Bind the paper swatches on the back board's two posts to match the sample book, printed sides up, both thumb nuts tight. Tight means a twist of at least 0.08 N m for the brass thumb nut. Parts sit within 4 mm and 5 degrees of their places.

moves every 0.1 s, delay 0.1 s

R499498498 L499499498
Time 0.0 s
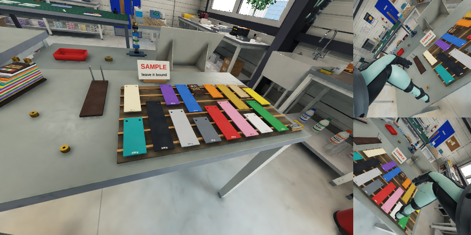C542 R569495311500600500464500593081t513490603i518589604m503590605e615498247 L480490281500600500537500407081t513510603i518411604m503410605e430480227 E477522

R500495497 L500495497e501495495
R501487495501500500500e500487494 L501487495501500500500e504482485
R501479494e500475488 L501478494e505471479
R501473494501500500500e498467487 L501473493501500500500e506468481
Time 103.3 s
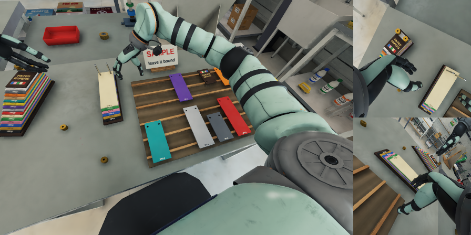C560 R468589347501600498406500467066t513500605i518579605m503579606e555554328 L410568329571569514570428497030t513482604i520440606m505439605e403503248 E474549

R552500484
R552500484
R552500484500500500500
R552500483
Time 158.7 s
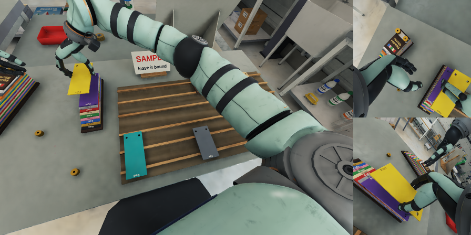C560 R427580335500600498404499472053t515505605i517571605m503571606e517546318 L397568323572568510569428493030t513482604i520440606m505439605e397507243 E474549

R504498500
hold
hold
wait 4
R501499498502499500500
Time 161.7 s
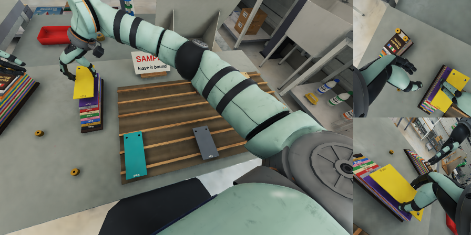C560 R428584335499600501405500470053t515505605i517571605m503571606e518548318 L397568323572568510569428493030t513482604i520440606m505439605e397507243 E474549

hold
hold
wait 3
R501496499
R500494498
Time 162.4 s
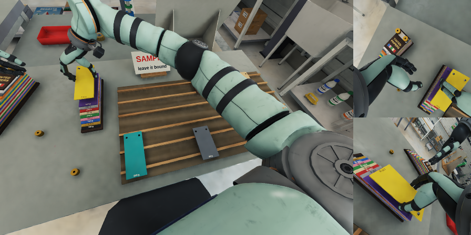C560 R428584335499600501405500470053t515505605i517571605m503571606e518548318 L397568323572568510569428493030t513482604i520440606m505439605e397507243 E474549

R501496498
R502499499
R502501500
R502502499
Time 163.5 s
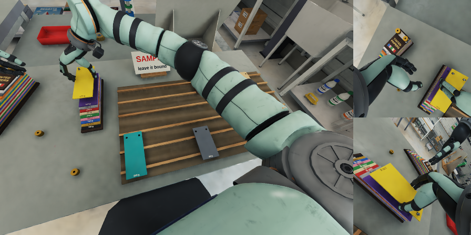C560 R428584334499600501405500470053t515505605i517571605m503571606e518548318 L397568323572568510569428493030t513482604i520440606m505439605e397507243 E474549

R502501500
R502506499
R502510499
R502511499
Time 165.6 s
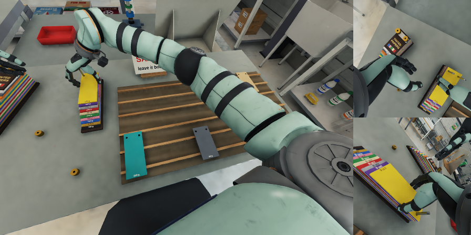C560 R428591335499600501405500470060t515502605i517574605m503574606e518552318 L397568323572568510569428493030t513482604i520440606m505439605e397507243 E474549

hold
Ri500502500m501501499
Rt499500500
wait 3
R502494499
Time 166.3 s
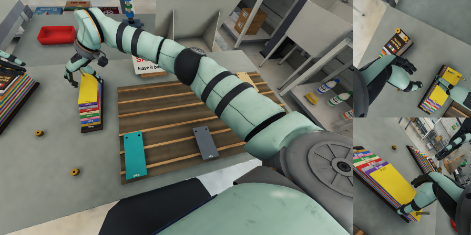C560 R428591335499600501405500470070t513498605i517581606m504580605e518552318 L397568323572568510569428493030t513482604i520440606m505439605e397507243 E474549

R502487499
R510481501
R523479504
R535480508
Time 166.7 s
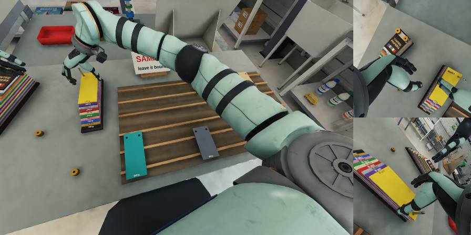C560 R429587335499600501405500470070t513498605i517581606m504580605e520550319 L397568323572568510569428493030t513482604i520440606m505439605e397507243 E474549

R544482511
R549483512
R550483512
R548483512
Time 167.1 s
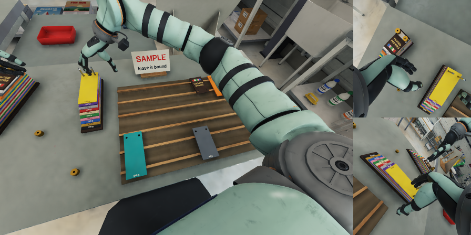C560 R446579340499600502405499470070t513498605i517581606m504580605e537548326 L397568323572568510569428493030t513482604i520440606m505439605e397507243 E474549

R545484511
R538486509
R527490507
R516494503
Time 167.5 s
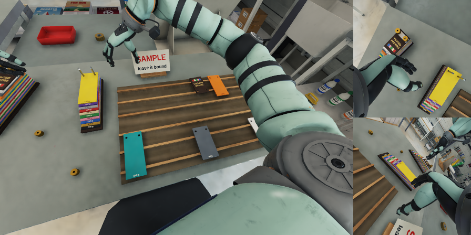C560 R467572346498600502405499470070t513498605i517581606m504580605e555545329 L397568323572569510569428493030t513482604i520440606m505439605e396507243 E474549

R507497501
hold
hold
hold
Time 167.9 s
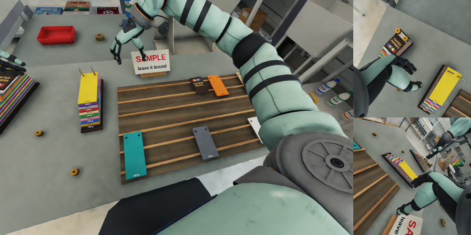C560 R469571347499600501405499470070t513498605i517581606m504580605e557545329 L397568323572569510569428493030t513482604i520440606m505439605e397507243 E474549

hold
hold
R500499498
hold
R500498499
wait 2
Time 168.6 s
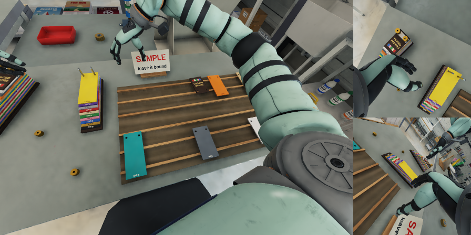C560 R469571346499600501405499470070t513498605i517581606m504580605e556545329 L397568323572569510569428493030t513482604i520440606m505439605e397507243 E474549

R501499499
B497508498
B493522494
B489535490
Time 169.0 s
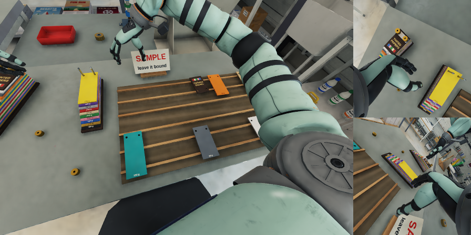C560 R469572346499600501405499470070t513498605i517581606m504580605e556545328 L397568323572569509570428494030t513482604i520440606m505439605e396507242 E474549

B486545488
B484550487
B484550487
B486545488
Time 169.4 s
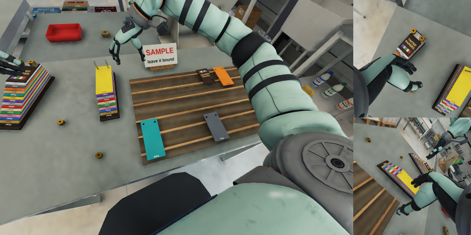C559 R469571346499600502405500470070t513498605i517581606m504580605e558545332 L397568323572568510569428493030t513482604i520440606m505439605e399507245 E474549

B489535491
B494520495
hold
hold
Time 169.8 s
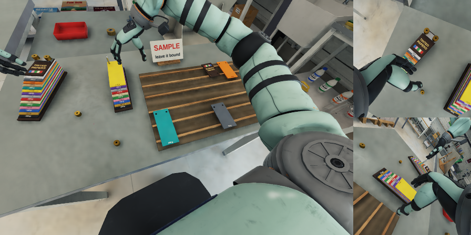C559 R470571347500600502405500470070t513498605i517581606m504580605e559545331 L398568324573568510569428493030t513482604i520440606m505439605e399507246 E474549

hold
hold
hold
hold
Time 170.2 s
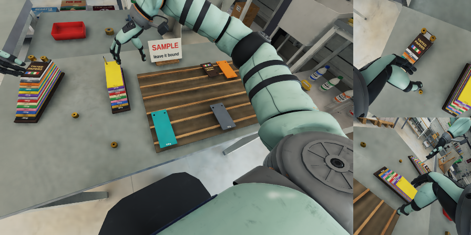C560 R469572346499600501405499470070t513498605i517581606m504580605e556545328 L397568323572569510569428493030t513482604i520440606m505439605e396507243 E474549

hold
hold
hold
hold
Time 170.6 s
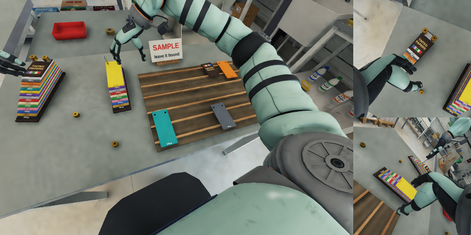C560 R469572346499600501405499470070t513498605i517581606m504580605e556545328 L397568323572569510569428493030t513482604i520440606m505439605e397507243 E474549

E500498
E500491
E500486
hold
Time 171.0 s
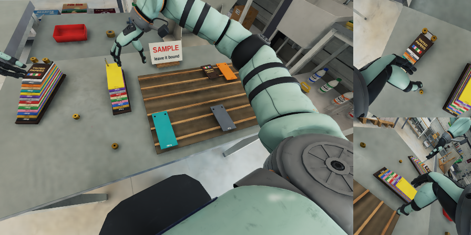C558 R469572346499600501405500470070t513498605i517581606m504580605e557545328 L397568323572569510569428493030t513482604i520440606m505439605e397507243 E474548

hold
hold
hold
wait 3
R505501492t500501500i500499500m500499500 L506498504
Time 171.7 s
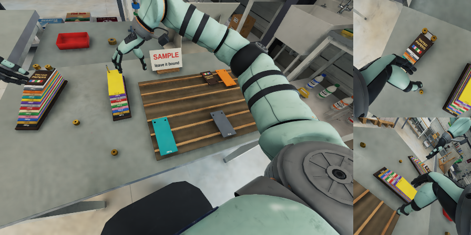C557 R469572346499600501405499470070t513498605i517581606m504580605e557546328 L397569322572569510569428493030t513482604i520440606m505439605e397508243 E474546

R510505483t500504500i500498500m500498500 L512498510500499500500
R517509473t500501500i500499500m500499500 L521499518500498500500
R523513465t500504500i500497500m500498500 L528499525500497501500
R526515459499499500500t499499500i501500500m500501500 L531498528501497501500
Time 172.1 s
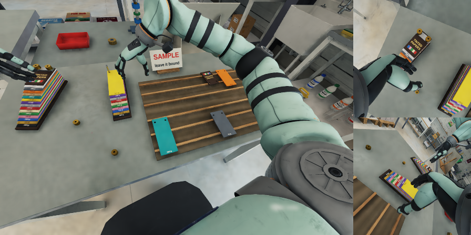C557 R473575339499600502405500470066t513500605i517579606m504579605e563548327 L402569327572568511569428494030t513482604i520440606m505439605e400509247 E474546

R526516456i500501500 L530498527501497500500
R526517455499499499500 L523498520
R526516455 L514498512501499500500
R526517455 L507499505501499500500
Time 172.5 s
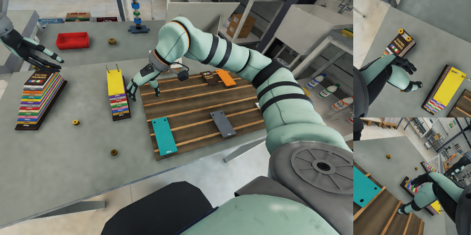C557 R484583320499600502405499469068t512499605i518580606m504580605e577553324 L414569339571569513570428497030t513482604i520440606m505439605e408512257 E474546

R526517455498499499500 L502499500
R524517458
R521516462
R516512471
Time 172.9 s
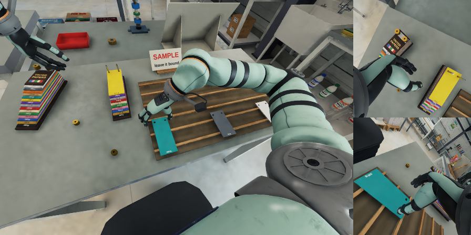C557 R497592300500600501405500469068t512499605i517580606m504580605e591558318 L415569341571569514570428497030t513482604i520440606m505439605e410513259 E474546

R511508481
R505504490
hold
R500499499
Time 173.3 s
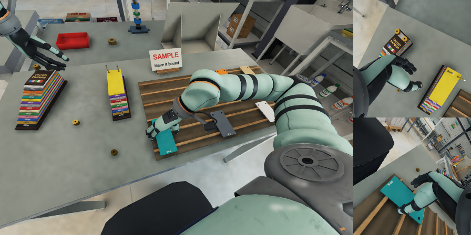C557 R501595293500600500405500468068t512499605i517580606m504580605e594559316 L415569341571569514570428497030t513482604i520440606m505439605e410513259 E474546

hold
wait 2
R499499499
L500498497
R499499498
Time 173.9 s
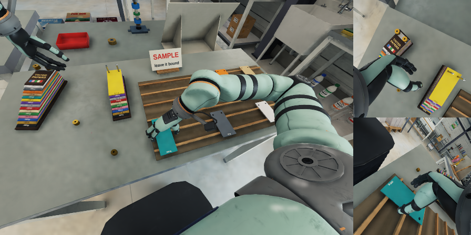C557 R501596293500600500405500468068t512499605i517580606m504580605e593559316 L415569341571569514570428497030t513482604i520440606m505439605e410513259 E474546

hold
hold
hold
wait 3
R500503500
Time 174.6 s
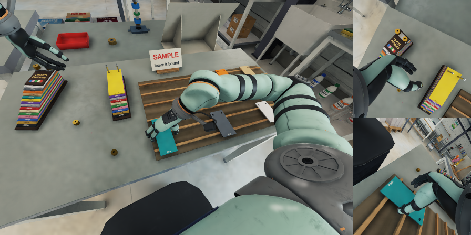C557 R501596293500600500405500468068t512499605i517580606m504580605e593559316 L415569341571569514570428497030t513482604i520440606m505439605e410513259 E474546

R500508500
R500509499
R500507499
R500503499
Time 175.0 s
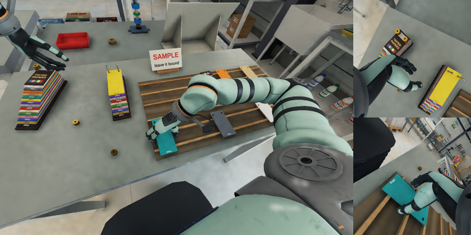C557 R501600293500600500405500468068t512499605i517580606m504580605e594562316 L415569341571569514570428497030t513482604i520440606m505439605e410513259 E474546

hold
hold
Rt501505500i500496500m500493500
Rt502509500i500492501m500491500
Rt502509500i500492501m500491500
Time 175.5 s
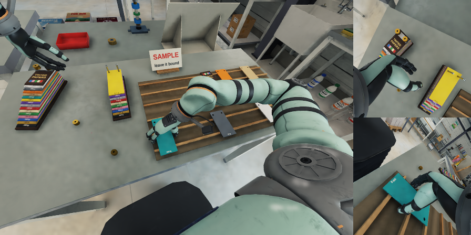C557 R501600293500600500405500468059t513503605i517576606m504574605e594562316 L415569341571569514570428497030t513482604i520440606m505439605e410513259 E474546

Rt501507500i500494500m500493500
Rt501509499m499492500
Ri501496500
Ri501494499
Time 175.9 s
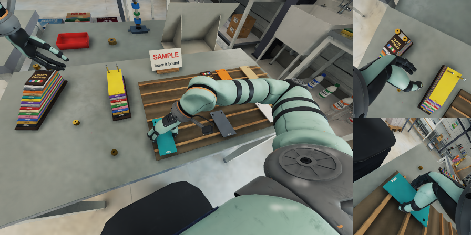C557 R501600293500600500405500468054t515505604i518572606m503571606e594562316 L415569341571569514570428497030t513482604i520440606m505439605e410513259 E474546

Ri501493500
Rt500510500
Ri501495500
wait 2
R499493499
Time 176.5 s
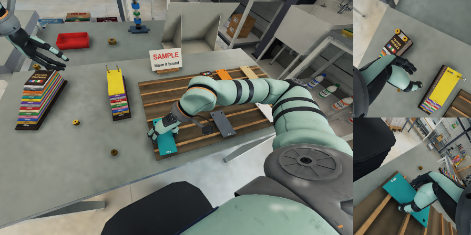C557 R501600293500600500405500468054t515504604i519571606m503570606e594562316 L415569341571569514570428497030t513482604i520440606m505439605e410513259 E474546

R499486500
R496479503501499500500
R491474508
R482476517
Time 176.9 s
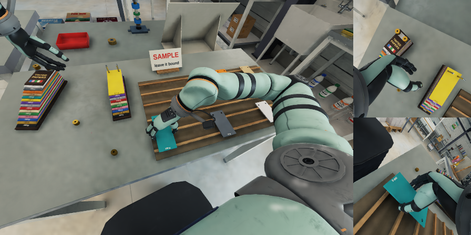C557 R499592295500600501405500467054t515504604i519571606m503570606e591558318 L415569341571569514570428497030t513482604i520440606m505439605e410513259 E474546

R473481526500499500500
R468486531
R466488533
R466489534502499500500
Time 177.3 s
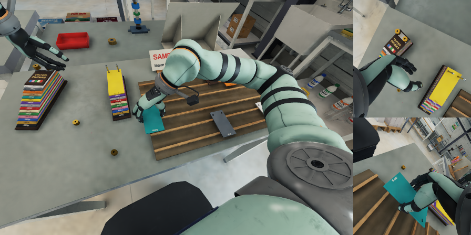C557 R485585309500600500406500466054t515504604i519571606m503570606e577556324 L415569341571569514570428497030t513482604i520440606m505439605e410513258 E474546

R466489534
R466490534
R466490534501500501500
R466491534
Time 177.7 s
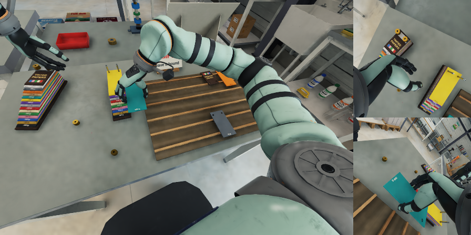C557 R470581324501600501406501465054t515504604i519571606m503570606e561553327 L415569341571569514570428497030t513482604i520440606m505439605e410513258 E474546

R466493535502499501500
R466496534
R467500533
R472501529
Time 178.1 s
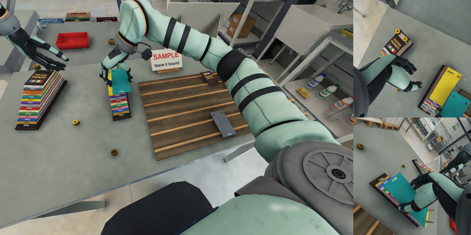C557 R455580340500600501407501464054t515504604i519571606m503570606e543549326 L416569341571569514570428497030t513482604i520440606m505439605e410513258 E474546

R477502523
R484502516
R490502510
R496500505
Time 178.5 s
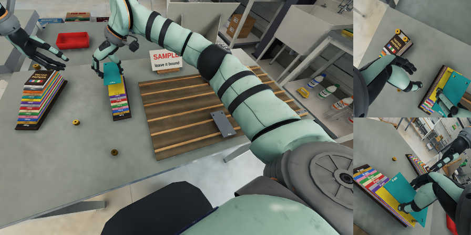C557 R447581348500600501407500464054t515504604i519571606m503570606e531547323 L416569341571569514570428497030t513482604i520440606m505439605e410513258 E474546

R500499501
hold
hold
hold
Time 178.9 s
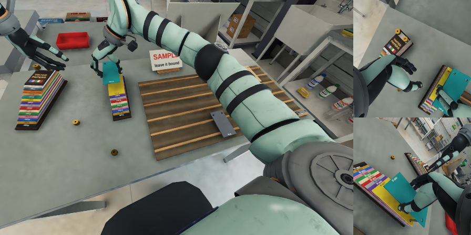C557 R446581348500600502407501464054t515504604i519571606m503570606e531547323 L416569341571569514570428497030t513482604i520440606m505439605e410513258 E474546

hold
hold
R502498498
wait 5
R503499498503500501500
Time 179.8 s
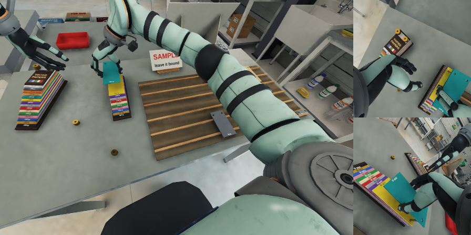C557 R447581348500600502407501464054t515504604i519571606m503570606e531547323 L416569341571569514570428497030t513482604i520440606m505439605e410513258 E474546

R504500498505499503500
R503501498
R502502498501500501500
R501503499
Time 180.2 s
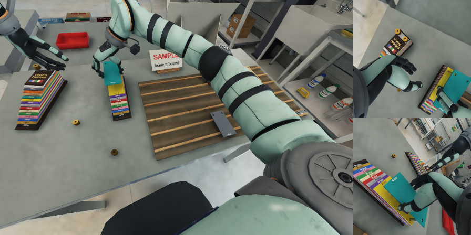C557 R447582348497600507407500463054t515504604i519571606m503570606e534548324 L416569341571569514570428497030t513482604i520440606m505439605e410513258 E474546

R501503499
R501503499
R501503499
R501503498
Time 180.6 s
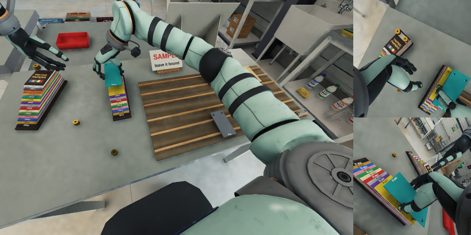C557 R447584348497600507407500464054t515504604i519571606m503570606e535550324 L416569341571569514570428497030t513482604i520440606m505439605e410513258 E474546

R501502498
hold
R501499499
hold
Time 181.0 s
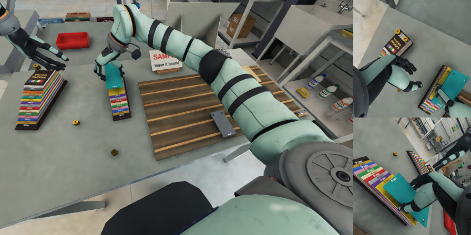C557 R447585348497600507407500464054t515504604i519571606m503570606e535550324 L416569341571569514570428497030t513482604i520440606m505439605e410513258 E474546

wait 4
R500496498
R500494498
hold
R501499499
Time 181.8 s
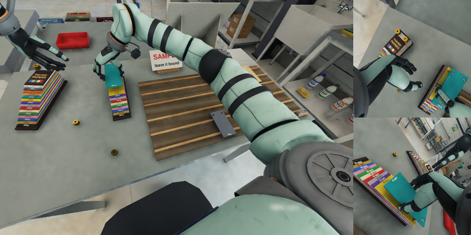C557 R447584348497600507407500464054t515504604i519571606m503570606e534550324 L416569341571569514570428497030t513482604i520440606m505439605e410513258 E474546

R501501499
R501502499
hold
hold
